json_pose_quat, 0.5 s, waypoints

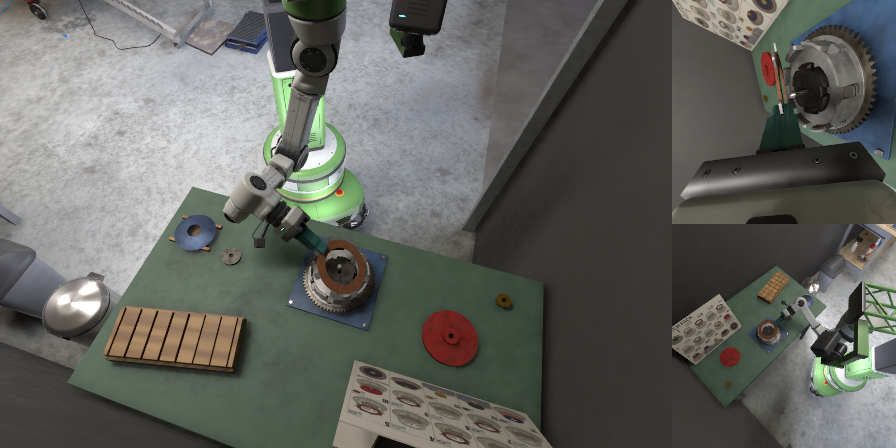R 721 -87 140, 62 62 -48, -25 -42 -87, 3. Base. Camera 1136 -158 970, -49 13 -86, 24 97 1
{"arm": {"position": [0.721, -0.087, 0.140], "rotation": [0.459, -0.814, 0.279, -0.221], "gripper": 0.003}, "base": [0.000, 0.000, 0.000]}

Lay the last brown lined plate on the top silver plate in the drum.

{"arm": {"position": [0.721, -0.087, 0.128], "rotation": [0.458, -0.815, 0.279, -0.221], "gripper": 0.043}}
